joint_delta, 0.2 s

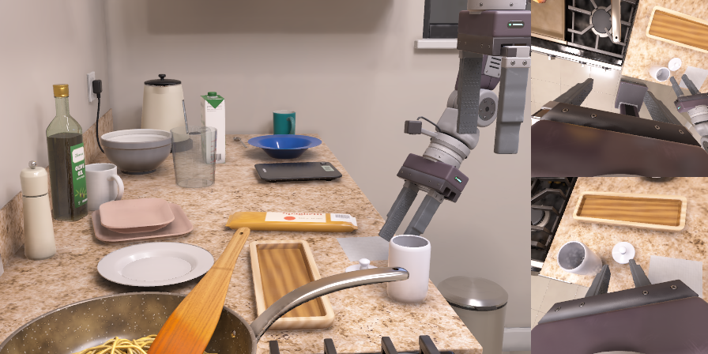R joints -24 53 114 0 -22 0, 509 9 68, 53 23 -82, 40 -92 0, 42. L joints 12 32 74 0 74 -12, 484 279 299, 0 0 -100, 0 -100 0, 110. Torso joints 825. Camera 802 1035 447, -6 -97 -25, -100 7 0

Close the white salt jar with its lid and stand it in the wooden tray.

R510517426491558504500 L500501499500501500500
